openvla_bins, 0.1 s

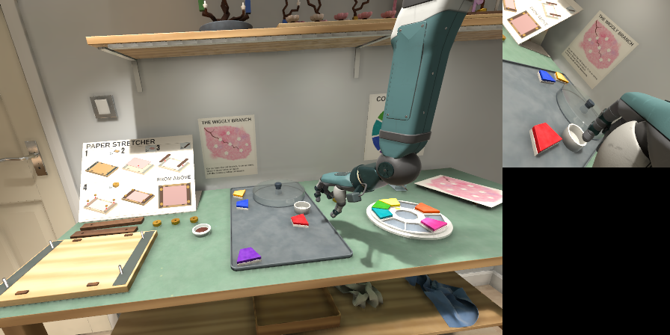R 212 108 646, -8 82 57, -44 -55 72, 31, tips 15 15 124, 15 79 126, 7 43 74. Base. Camera 406, -6 -95 -31

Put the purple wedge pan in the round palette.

111 131 121 114 127 137 83 128 128 128 128 128 128 128 128 128 128 128 128
